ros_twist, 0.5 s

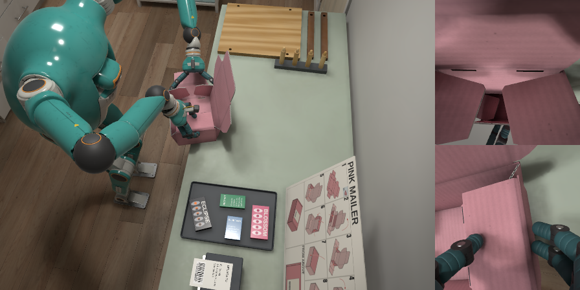R 468 -94 84, 35 24 -91, 18 -97 -19, 54, tips 0 -36 145, 12 35 147, -12 34 146. L 434 83 32, 15 -79 -59, 98 19 1, 126, tips 0 102 126, 12 -102 129, -12 -103 128. Base. Camera 692 -752 1095, -11 50 -86, 99 16 -3

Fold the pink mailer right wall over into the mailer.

right_twist: {linear: {x: 0.008, y: 0.003, z: -0.001}, angular: {x: 0.00, y: -0.01, z: -0.13}}
right_gripper: {position: 0.051}
right_thumb: {thumb_x: 0.000, thumb_y: 0.000, thumb_z: 0.000}
right_index: {index_x: 0.000, index_y: 0.000, index_z: 0.000}
right_middle: {middle_x: 0.000, middle_y: 0.000, middle_z: 0.000}
left_twist: {linear: {x: 0.056, y: 0.013, z: 0.000}, angular: {x: -0.01, y: 0.00, z: -0.32}}
left_gripper: {position: 0.126}
left_thumb: {thumb_x: 0.000, thumb_y: 0.000, thumb_z: 0.000}
left_index: {index_x: 0.000, index_y: 0.000, index_z: 0.000}
left_middle: {middle_x: 0.000, middle_y: 0.000, middle_z: 0.000}
cmd_vel: {linear: {x: 0.000, y: 0.000}, angular: {z: 0.000}}
